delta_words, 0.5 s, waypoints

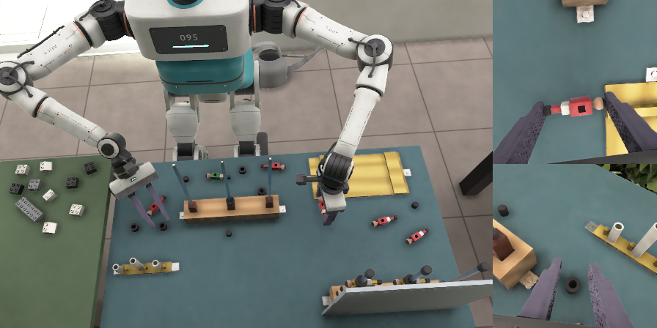R -307 1073 394, 39 71 -59, -84 1 -55, 37. L 184 1087 430, 0 100 0, -13 0 99, 82. Base. Camera 1835, -4 88 47, 100 4 0

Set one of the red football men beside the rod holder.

R right 0 L left 30 away 14 ccw 22 close 10 B500500500
